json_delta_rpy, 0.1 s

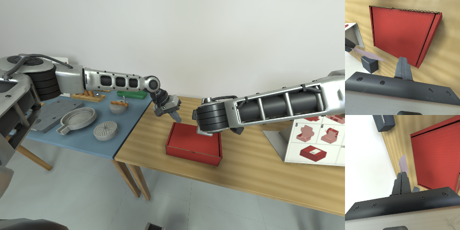R 490 -22 960, 77 -1 -64, -64 1 -77, 0. L 517 87 896, 11 -53 -84, 8 85 -52, 0. Base. Camera 123 20 1261, 74 18 -64, 24 -97 0

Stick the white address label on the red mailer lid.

{"right": {"position": {"x": -5.8, "y": 6.1, "z": -0.1}}}
